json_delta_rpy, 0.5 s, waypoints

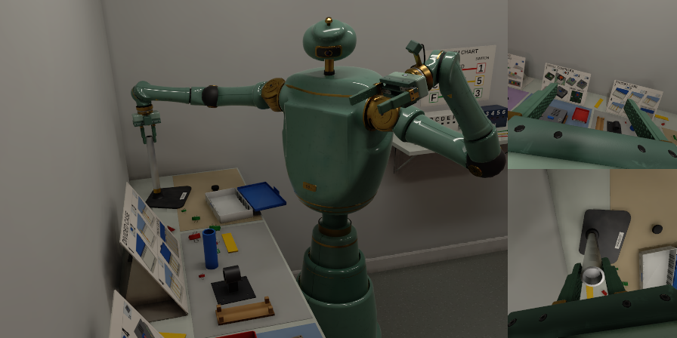R 339 -730 1075, -1 1 -100, -93 38 2, 32. L 394 387 1403, 88 -37 -29, -41 -91 -5, 110. Base. Camera 1278 972 1658, -62 -69 -36, -73 68 -5

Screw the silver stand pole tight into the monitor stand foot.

{"right": {"position": {"x": 0.4, "y": -0.1, "z": -1.5}, "rotation": {"roll": -1.2, "pitch": 0.3, "yaw": -60.5}, "grip": 0.00}, "left": {"position": {"x": 0.3, "y": 0.1, "z": -0.1}}}
